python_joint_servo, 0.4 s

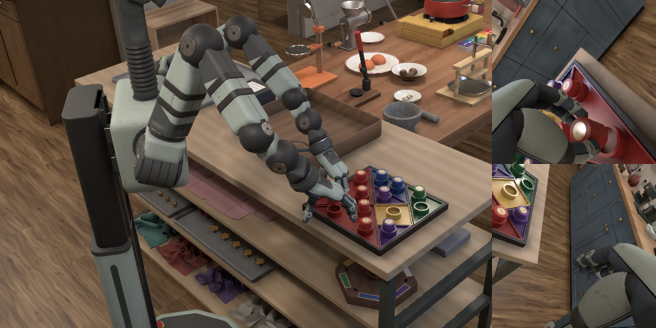R joints 158 -4 -48 126 -42 -5 -22, 434 -361 202, 0 0 -100, 100 0 0, 81, tips 13 -10 103, 18 89 104, 3 90 105, -11 90 102. L joints 128 -12 31 92 -2 -5 -32, 501 -116 84, 0 0 -100, -55 84 0, 23, tips 13 -19 104, 20 -55 106, 5 -55 105, -8 -36 46. Torso joints 737. Base. Camera 200 -1437 1039, 5 85 -53, 99 -11 -9
right.servo_j([2.751, -0.077, -0.845, 2.207, -0.737, -0.086, -0.392])
right.gripper.move(0.081)
right.move_thumb(0.013, -0.010, 0.103)
right.move_index(0.018, 0.089, 0.104)
right.move_middle(0.003, 0.090, 0.105)
right.move_ring(-0.011, 0.090, 0.102)
left.servo_j([2.241, -0.217, 0.549, 1.600, -0.035, -0.091, -0.554])
left.gripper.move(0.023)
left.move_thumb(0.013, -0.019, 0.104)
left.move_index(0.020, -0.055, 0.106)
left.move_middle(0.005, -0.055, 0.105)
left.move_ring(-0.008, -0.036, 0.046)
torso.move(0.737)
base.move(0.000, 0.000, 0.000)

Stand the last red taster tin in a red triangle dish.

right.servo_j([2.742, -0.065, -0.845, 2.195, -0.736, -0.087, -0.393])
left.servo_j([2.233, -0.224, 0.550, 1.583, -0.032, -0.100, -0.551])
left.gripper.move(0.008)
left.move_thumb(0.013, -0.034, 0.100)
left.move_index(0.019, -0.047, 0.104)
left.move_middle(0.005, -0.049, 0.103)
left.move_ring(-0.008, -0.035, 0.047)
base.move(-0.001, 0.001, 0.000)
